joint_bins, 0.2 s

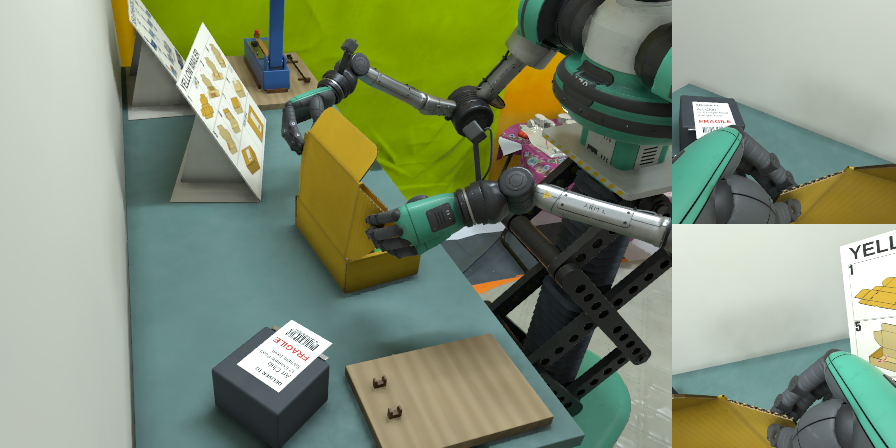R joints 25 15 0 98 51 -61 33, 605 -148 170, 19 81 -55, 98 -20 4, 0, tips 15 38 124, 21 51 125, 4 52 125, -13 53 123, -27 50 109. L joints 46 63 -58 118 16 -38 125, 559 141 166, 42 -72 -55, -87 -49 -3, 0, tips 15 -38 124, 21 -51 125, 4 -53 125, -13 -52 123, -28 -49 109. Torso joints 283. Base. Camera 866 865 689, -26 -79 -56, -96 29 4

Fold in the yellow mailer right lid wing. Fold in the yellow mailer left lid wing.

109 119 126 154 88 137 162 0 128 128 128 128 128 128 128 128 128 128 128 128 128 128 128 120 116 128 140 94 86 158 0 128 128 128 128 128 128 128 128 128 128 128 128 128 128 128 128 128 128 128
